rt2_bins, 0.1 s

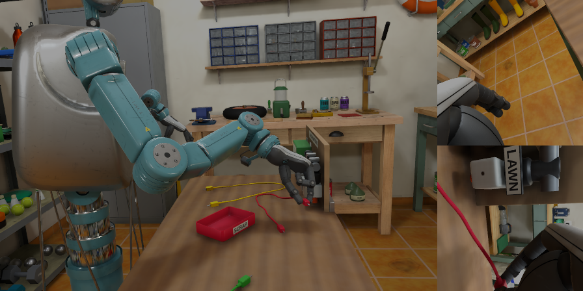R 513 -405 72, -10 -64 -76, 99 -16 0, 1, tips 15 36 124, 16 58 126, 7 45 63. L 341 285 87, -11 0 -99, -99 0 11, 96, tips 15 12 123, 21 -106 124, 4 -106 125. Base. Camera 95 -1102 371, 29 94 -20, 95 -30 -6

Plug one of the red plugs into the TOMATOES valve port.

0 128 131 133 128 128 134 255 128 128 128 128 128 128 128 128 128 128 128 128 128 128 128 0 128 128 128 128 128 128 128 128 128 128 128 128
